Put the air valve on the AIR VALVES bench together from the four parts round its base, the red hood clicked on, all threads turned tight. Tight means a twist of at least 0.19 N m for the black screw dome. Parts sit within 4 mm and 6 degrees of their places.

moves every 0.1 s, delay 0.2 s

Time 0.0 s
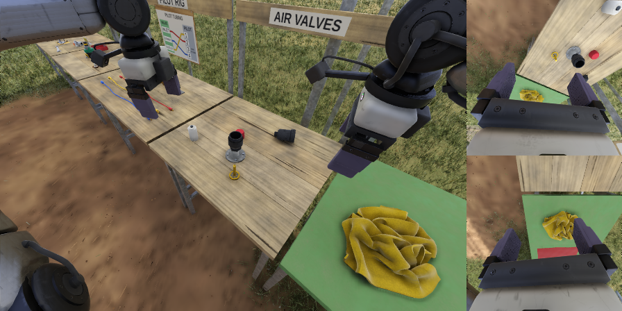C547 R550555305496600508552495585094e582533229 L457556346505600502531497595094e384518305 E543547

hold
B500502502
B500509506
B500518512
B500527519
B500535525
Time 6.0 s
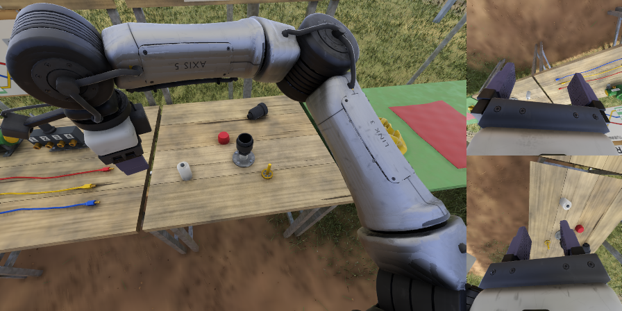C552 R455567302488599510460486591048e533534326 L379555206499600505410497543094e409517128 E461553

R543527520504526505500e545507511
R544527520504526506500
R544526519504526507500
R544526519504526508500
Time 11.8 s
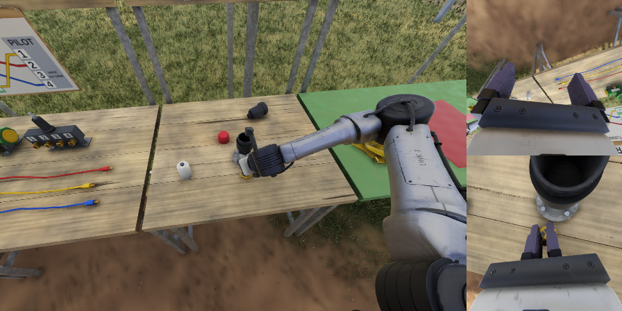C552 R511633343473582550588500548011e601571332 L379554206499600505410497543094e410516128 E461553

R500462503500501500500e505484497
R500453505e506481496
R500449506500502500500e506481496
R499446507e504481497
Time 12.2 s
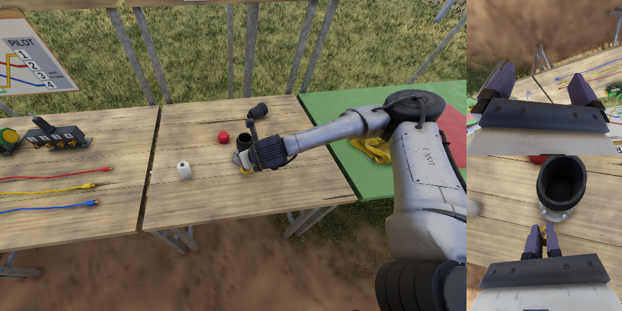C552 R511622344473582551588500547011e602567331 L379554206499600505410497543094e410515128 E461553

R498448511500502500500e501482498
R498451516500502500500e500483498
R498464524500503500500
R498485535
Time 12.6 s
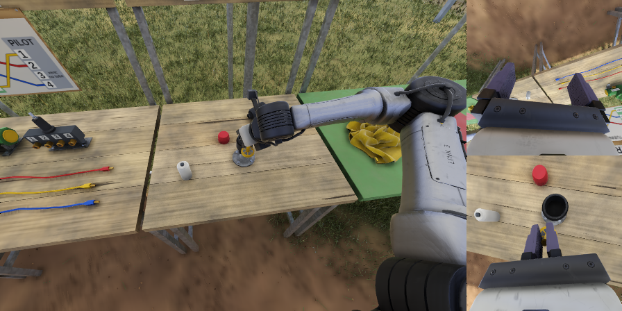C552 R511600347474582551589500545011e604560330 L379554206499600505410497543094e410516128 E461553

R497505537500502500500
R498517529
R499517517
R500510507
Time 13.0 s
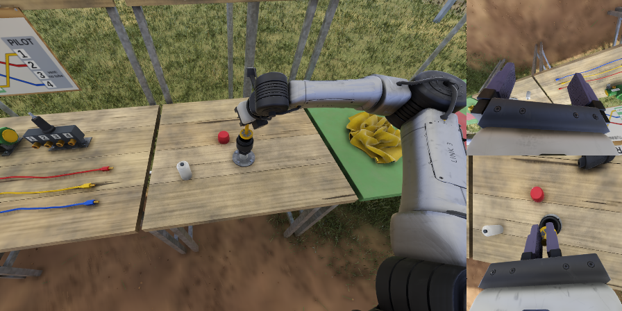C552 R510595361476582552591500542011e602557330 L379553206499600505410497543094e410516128 E461553

hold
hold
hold
R500507500
R500514500
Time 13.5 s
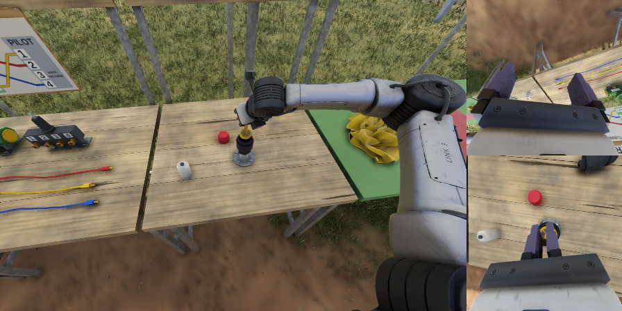C552 R509598364476582552591500542011e602559330 L379553206499600505410497543094e410516128 E461553

R500517500
R500517499
R500518500e498503501
R500519500e498502501
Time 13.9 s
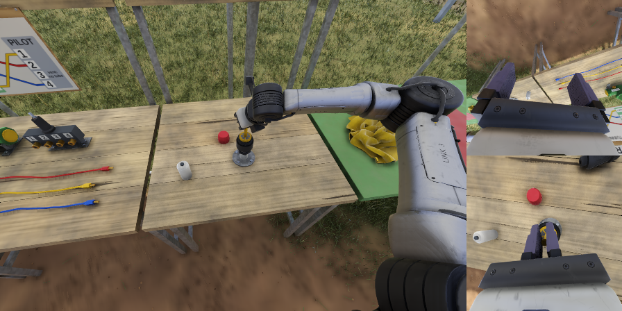C552 R509603364476582552591500542011e602561331 L379553206499600505410497543094e410516128 E461553

R500517500
R500514500
R500508500
hold
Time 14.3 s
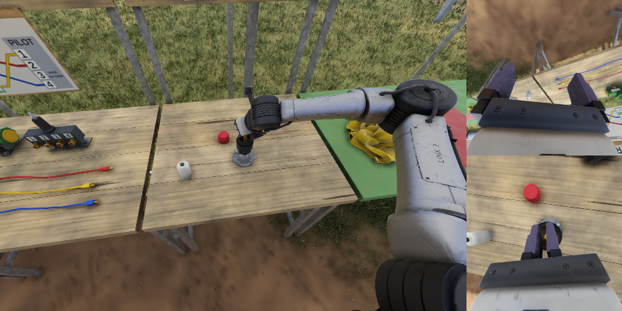C552 R509611364476582552591500542011e601562331 L379554206499600505410497543094e410516128 E461553

hold
hold
R500500500500500500540
R500500500500500500540
R500500500500500500540
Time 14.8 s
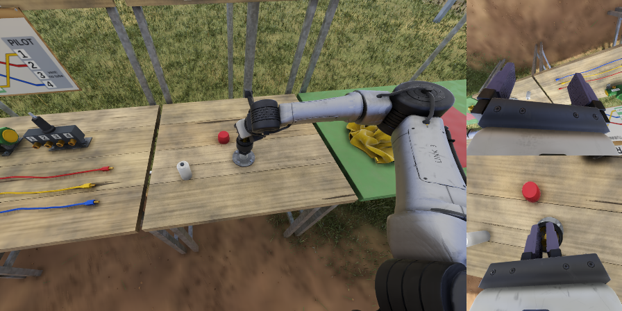C552 R509613364476582552591500542011e601563331 L379554206499600505410497543094e410516128 E461553

R500500500500500500540
R500500500500500500540
R500500500500500500536
hold
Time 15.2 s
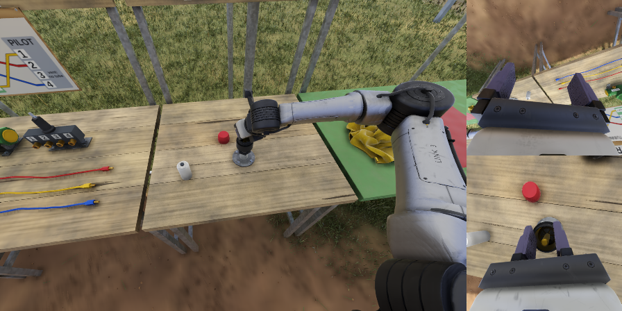C552 R509613364476582552591500542037e601563331 L379554206499600505410497543094e410516128 E461553

hold
hold
hold
R501496498
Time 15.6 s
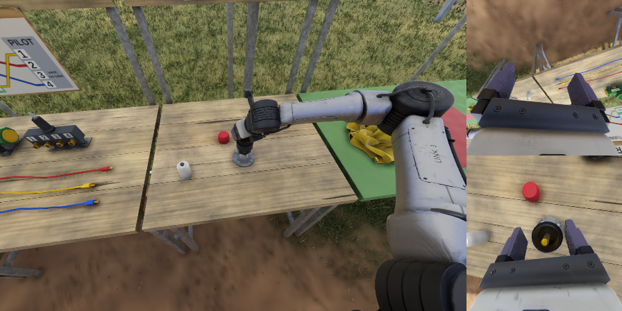C552 R509613364476582552591500542069e601563331 L379554206499600505410497543094e410516128 E461553

R502489495
R496479490500498500500
R485470483500495500500
R470471479500492501500
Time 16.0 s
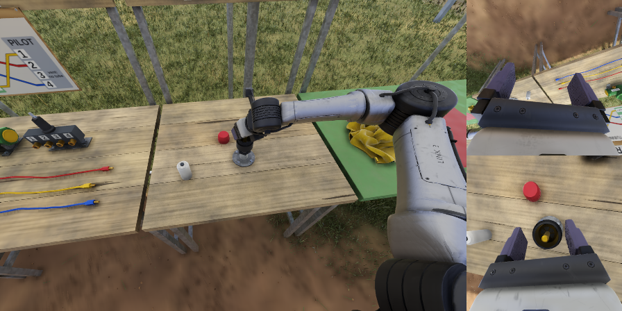C552 R510610362476582552591500542069e602563331 L379554206499600505410497543094e410516128 E461553

R459483477501490501500e469487510
R453497477501489501500e462490511
R452507477501489501500e460496511
R454515478501490501500e458500509
